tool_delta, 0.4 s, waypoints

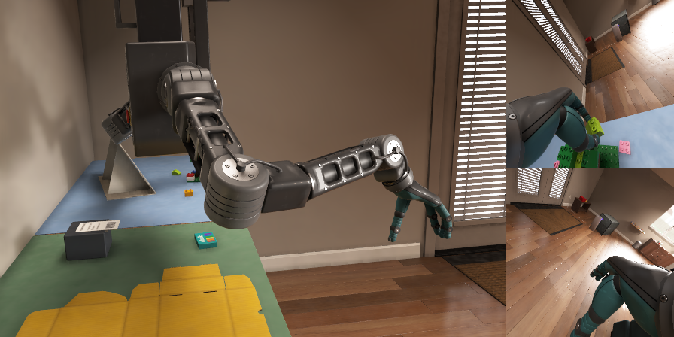R 354 408 1027, 0 100 0, 97 0 25, 96, tips 15 -12 123, 21 106 124, 4 106 125, -13 107 122. L -220 366 2062, 2 100 -1, -89 2 -45, 14, tips 15 -27 124, 15 -69 125, 7 -45 63, -11 -43 56. Base. Camera 1334, -1 23 97, 100 3 0

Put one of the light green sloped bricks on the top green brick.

R500500500t500500500 L445502482501499427486t501486496i502515496m500500500r500500500 B500500500
